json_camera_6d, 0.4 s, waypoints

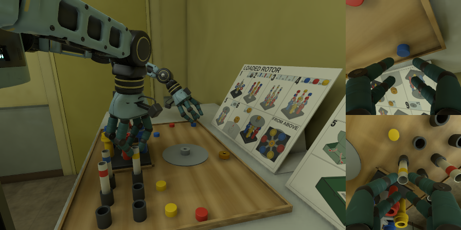R -101 73 463, -7 93 37, -64 24 -73, 13, tips 19 -15 131, 19 14 132, -19 12 131, -19 -12 131. L 99 6 846, 60 80 -5, 42 -27 87, 29, tips 19 22 131, 19 -23 131, -19 -22 131, -19 22 131. Base. Camera 301, -3 -96 -28
{"right": {"position": [-0.101, 0.073, 0.463], "rotation": [0.763, 0.289, -0.579, -0.643, 0.238, -0.728], "gripper": 0.013, "thumb": [0.019, -0.015, 0.131], "index": [0.019, 0.014, 0.132], "middle": [-0.019, 0.012, 0.131], "ring": [-0.019, -0.012, 0.131]}, "left": {"position": [0.099, 0.006, 0.846], "rotation": [-0.676, 0.542, 0.499, 0.423, -0.269, 0.865], "gripper": 0.029, "thumb": [0.019, 0.022, 0.131], "index": [0.019, -0.023, 0.131], "middle": [-0.019, -0.022, 0.131], "ring": [-0.019, 0.022, 0.131]}, "base": [0.000, 0.000, 0.000]}

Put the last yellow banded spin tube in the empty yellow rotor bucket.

{"right": {"position": [-0.102, 0.061, 0.459], "rotation": [0.762, 0.289, -0.580, -0.644, 0.237, -0.728], "gripper": 0.000, "thumb": [0.019, -0.006, 0.127], "index": [0.019, -0.002, 0.124], "middle": [-0.019, -0.001, 0.125], "ring": [-0.019, 0.002, 0.124]}, "left": {"position": [0.099, 0.006, 0.846], "rotation": [-0.676, 0.543, 0.499, 0.423, -0.268, 0.865], "gripper": 0.029, "thumb": [0.019, 0.022, 0.131], "index": [0.019, -0.023, 0.132], "middle": [-0.019, -0.022, 0.131], "ring": [-0.019, 0.022, 0.131]}, "base": [0.000, 0.000, 0.000]}
